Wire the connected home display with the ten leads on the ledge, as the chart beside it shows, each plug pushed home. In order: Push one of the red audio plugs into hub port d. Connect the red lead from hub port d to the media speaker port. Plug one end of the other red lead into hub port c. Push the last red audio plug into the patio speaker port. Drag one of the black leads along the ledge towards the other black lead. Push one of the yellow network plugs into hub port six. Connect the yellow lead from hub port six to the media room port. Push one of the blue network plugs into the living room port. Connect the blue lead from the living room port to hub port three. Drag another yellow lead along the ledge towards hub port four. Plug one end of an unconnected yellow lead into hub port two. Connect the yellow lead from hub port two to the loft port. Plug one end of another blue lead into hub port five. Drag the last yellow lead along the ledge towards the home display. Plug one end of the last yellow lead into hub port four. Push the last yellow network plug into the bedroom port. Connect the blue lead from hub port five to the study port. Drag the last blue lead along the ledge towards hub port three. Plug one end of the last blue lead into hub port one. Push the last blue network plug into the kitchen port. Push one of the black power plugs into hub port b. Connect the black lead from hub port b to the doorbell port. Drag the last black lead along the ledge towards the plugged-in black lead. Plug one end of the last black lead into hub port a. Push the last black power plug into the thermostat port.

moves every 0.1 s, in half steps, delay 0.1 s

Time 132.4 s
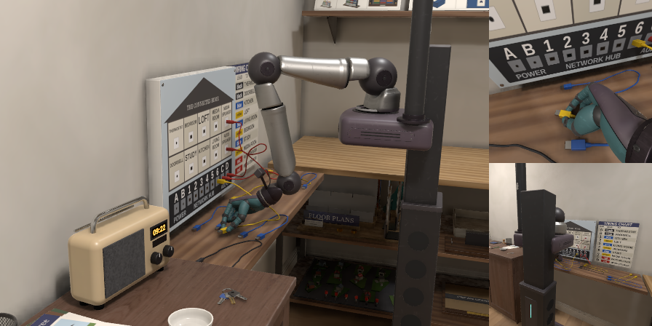C514 R488648657449572453432500574004t516532624i516557625m507545563r490542556l478542551e516528667

R507418523499516501500r500502499
R509402532500522500500i502487495
R510388539500528500500
R513378545500534500500t501516495i503484493
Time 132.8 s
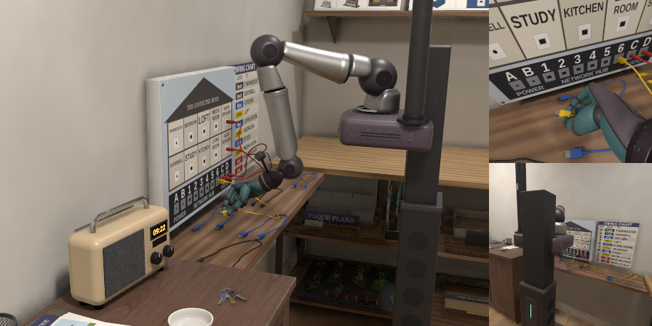C514 R489630663443572460443500582004t516532624i516557625m507545563r490543556l478542550e518513669

R514374549500540500500t502519493i504481492
R515372553500544500500t502522492i504479491
R515374556500546500500t503525490i503476488
R514378557500548503500t504527489i501473486
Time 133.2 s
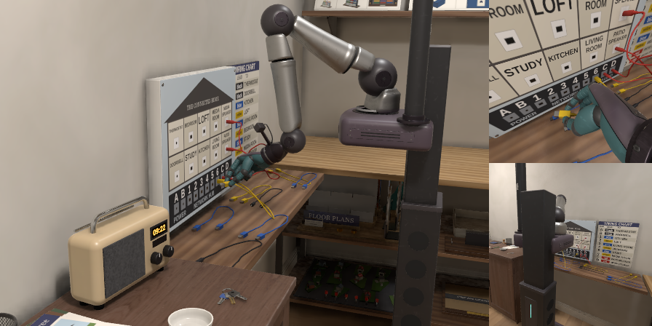C514 R490612671436572474462500593003t515533624i517557625m507545563r490543556l478542550e528491672

R512388559501550501500t506529488i505472486
R511400557500550500500i505473486
R512412559500550500500
R512424559499550501500
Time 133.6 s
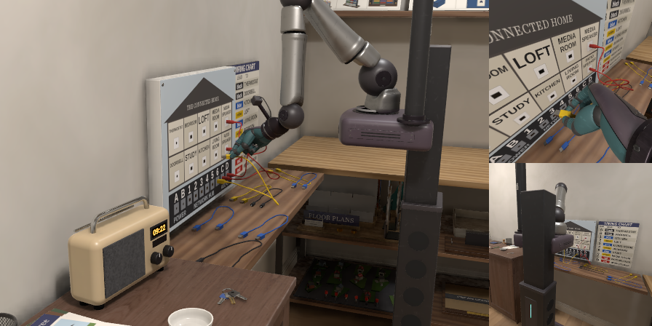C514 R492594681431572493490500599003t516533624i516557625m507545563r490543556l478542550e541474674

R513434566500550500500
R513442574500550500500
R512452583501546499500
R508460590504542499500t503526489i505476488
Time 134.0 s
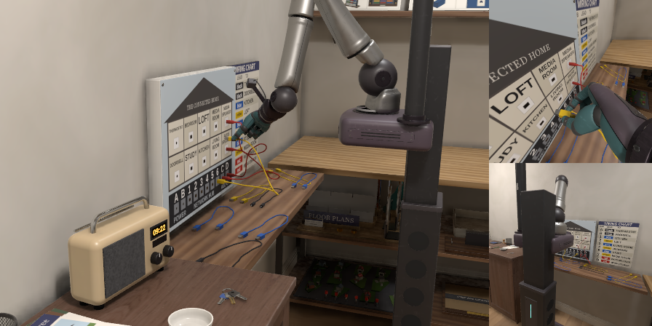C514 R494584694432572513518500598003t517533624i516557625m507545563r490543556l478542550e549466677

R495470588504532499500t502518494i503483493
R479480575504522499500t501512496i502488495
R467488556503512500500
R465494536
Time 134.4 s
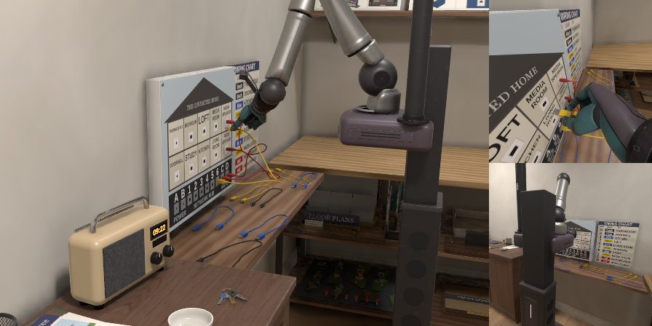C514 R492580707435572525533497594004t517533624i516557625m507545563r490543556l478542550e550466681

R473496521
hold
hold
hold
